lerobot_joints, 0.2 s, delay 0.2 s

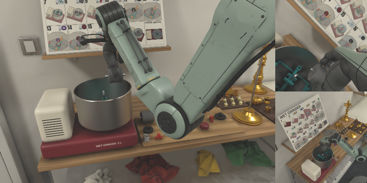R joints 17 20 118 -26 -104 16, 572 -232 282, -8 -11 -99, 65 -76 3, 51, tips 20 20 149, 30 91 150, 8 91 150, -13 51 67. Torso joints 789. Base. Camera 115 381 562, 45 -78 -43, -87 -49 -3
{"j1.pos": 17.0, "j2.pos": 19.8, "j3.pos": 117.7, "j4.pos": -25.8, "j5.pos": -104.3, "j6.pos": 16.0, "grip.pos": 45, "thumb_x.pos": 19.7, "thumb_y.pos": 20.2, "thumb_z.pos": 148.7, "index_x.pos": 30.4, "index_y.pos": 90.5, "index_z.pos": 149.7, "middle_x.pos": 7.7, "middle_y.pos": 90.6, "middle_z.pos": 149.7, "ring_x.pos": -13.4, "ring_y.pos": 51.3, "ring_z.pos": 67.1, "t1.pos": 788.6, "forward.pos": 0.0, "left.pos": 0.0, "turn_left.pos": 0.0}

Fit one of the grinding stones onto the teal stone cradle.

{"j1.pos": 7.4, "j2.pos": 23.4, "j3.pos": 108.3, "j4.pos": -30.2, "j5.pos": -102.1, "j6.pos": 24.8, "grip.pos": 32, "thumb_x.pos": 22.3, "thumb_y.pos": 52.4, "thumb_z.pos": 141.5, "index_x.pos": 28.7, "index_y.pos": 74.4, "index_z.pos": 146.8, "middle_x.pos": 7.2, "middle_y.pos": 74.8, "middle_z.pos": 145.4, "ring_x.pos": -13.4, "ring_y.pos": 50.9, "ring_z.pos": 67.3, "t1.pos": 788.7, "forward.pos": -0.2, "left.pos": 0.0, "turn_left.pos": 0.0}
